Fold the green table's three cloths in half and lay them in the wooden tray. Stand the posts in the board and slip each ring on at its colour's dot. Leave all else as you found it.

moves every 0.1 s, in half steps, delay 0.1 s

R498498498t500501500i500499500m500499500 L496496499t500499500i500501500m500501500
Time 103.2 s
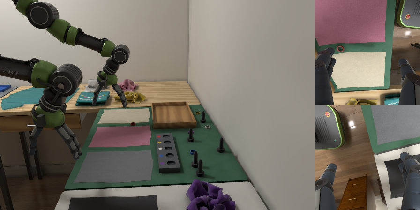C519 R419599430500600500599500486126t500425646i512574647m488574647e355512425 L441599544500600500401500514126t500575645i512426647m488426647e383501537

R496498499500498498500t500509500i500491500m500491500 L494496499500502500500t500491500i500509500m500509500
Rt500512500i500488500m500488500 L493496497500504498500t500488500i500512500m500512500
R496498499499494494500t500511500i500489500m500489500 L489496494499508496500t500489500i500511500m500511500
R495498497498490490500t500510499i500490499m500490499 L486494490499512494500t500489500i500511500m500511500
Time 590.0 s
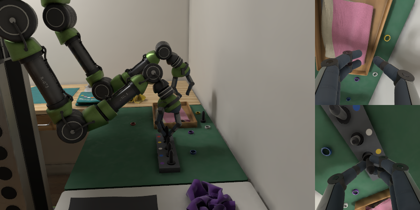C519 R507612490495600502406495535003t500491645i512513647m488509646e420594468 L529596567512599500597488520023t500520645i512481646m488480646e431588566

R500506500
R500508500500500502500
R500508500
R498510498
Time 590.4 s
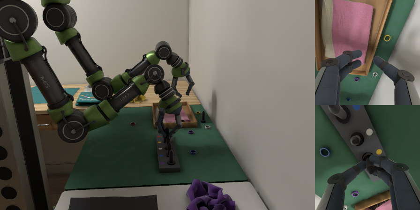C519 R507613490493600501407493535003t500491645i512513647m488509646e421593468 L529596567512599500597488520023t500520645i512481646m488480646e431588566

R498510498
R498510498t500507497i500490496
R498510500
R498510500
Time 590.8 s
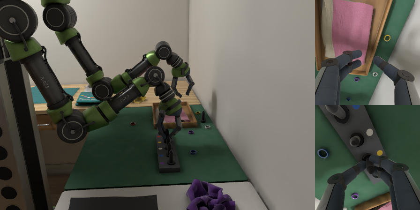C519 R507615490493600501407493535003t500490645i512512647m488509646e420594468 L529596567512599501597488520023t500520645i512481646m488480646e431588566

R498510500
R498508500
R498506500
hold
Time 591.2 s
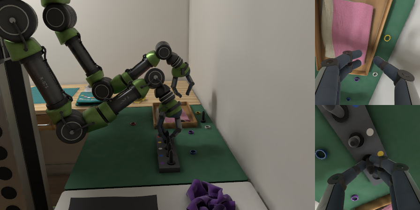C519 R507617490493600501407493535003t500491645i512512647m488509646e420594468 L529596567512599500597488520023t500520645i512481646m488480646e431588566

hold
Rt500505498i500493497m500497499 Lt500505500i500495500m500495500
Rt500502499i500497499m500499499 Lt500507500i500494500m500494500
Rt500499500i500501500m500501500
Rt500498500i500502500m500502500 Lt500503500i500497500
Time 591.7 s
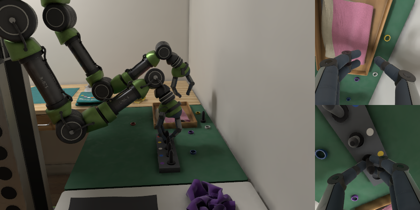C519 R507617490493600501407493535004t500490645i512513647m488509646e420594468 L529596567512599500597488520032t500525645i512476646m488476646e431588566

Rt500497500i500503500m500504500
Rt500496500i500504500m500505500
Rt500487500i500512500m500514500
Rt500483500i500515499m500517500
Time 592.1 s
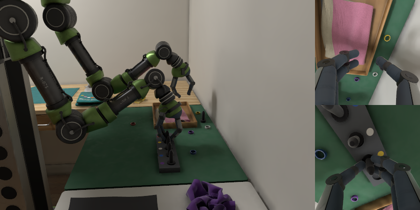C519 R507617490493600501407493535010t500487645i512516647m488513646e420594468 L529596567512599500597488520035t500527645i512475646m488475646e431588566

Ri500511499
Ri500505500
hold
hold
